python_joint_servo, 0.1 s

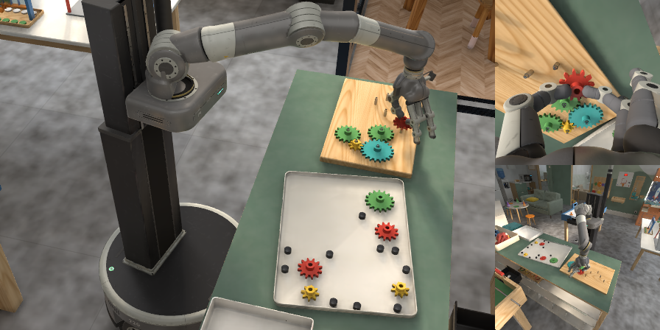R joints -23 69 29 52 -54 77 60, 671 417 74, 3 -2 -100, 84 -54 4, 17, tips 0 -22 157, 30 99 175, 0 18 160, -30 95 176. Torso joints 794. Base. Camera 950 -1252 1350, -34 66 -67, 89 46 0
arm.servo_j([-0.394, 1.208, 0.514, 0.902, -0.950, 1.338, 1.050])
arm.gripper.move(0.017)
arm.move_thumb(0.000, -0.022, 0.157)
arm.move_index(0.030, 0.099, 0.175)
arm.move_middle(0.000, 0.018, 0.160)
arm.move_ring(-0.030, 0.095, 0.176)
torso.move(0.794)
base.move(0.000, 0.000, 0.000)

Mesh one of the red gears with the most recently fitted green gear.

arm.servo_j([-0.393, 1.208, 0.515, 0.906, -0.951, 1.334, 1.045])
arm.gripper.move(0.002)
arm.move_thumb(0.000, -0.018, 0.155)
arm.move_middle(0.000, 0.011, 0.157)
